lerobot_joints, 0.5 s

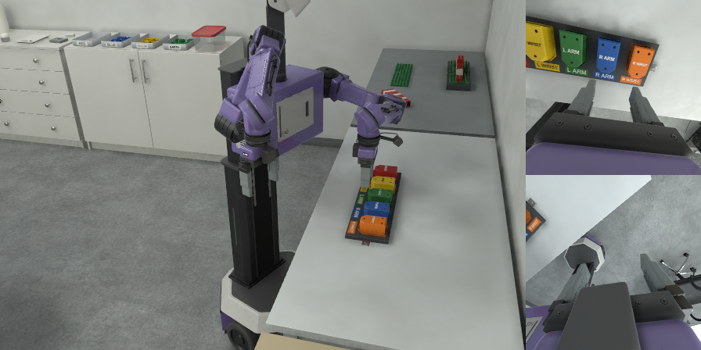R joints 162 -17 -49 111 51 -85 -31, 372 -445 1069, 0 0 -100, 0 -100 0, 94. L joints 80 7 110 87 26 137 50, 461 -54 941, 1 -1 -100, 42 -91 1, 61. Torso joints 681. Base. Camera 1239 -1333 1778, -61 63 -48, 74 67 -5
{"right_j1.pos": 161.7, "right_j2.pos": -16.8, "right_j3.pos": -49.4, "right_j4.pos": 110.9, "right_j5.pos": 50.7, "right_j6.pos": -84.7, "right_j7.pos": -31.2, "right_grip.pos": 100, "left_j1.pos": 79.7, "left_j2.pos": 6.5, "left_j3.pos": 109.7, "left_j4.pos": 86.8, "left_j5.pos": 26.3, "left_j6.pos": 136.8, "left_j7.pos": 49.6, "left_grip.pos": 65, "t1.pos": 680.7, "forward.pos": 0.0, "left.pos": 0.0, "turn_left.pos": 0.0}

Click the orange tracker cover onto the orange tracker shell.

{"right_j1.pos": 161.7, "right_j2.pos": -16.9, "right_j3.pos": -49.4, "right_j4.pos": 110.9, "right_j5.pos": 50.7, "right_j6.pos": -84.6, "right_j7.pos": -31.3, "right_grip.pos": 100, "left_j1.pos": 80.0, "left_j2.pos": 7.4, "left_j3.pos": 109.7, "left_j4.pos": 88.1, "left_j5.pos": 26.8, "left_j6.pos": 137.8, "left_j7.pos": 49.6, "left_grip.pos": 65, "t1.pos": 680.7, "forward.pos": 0.0, "left.pos": 0.0, "turn_left.pos": 0.0}
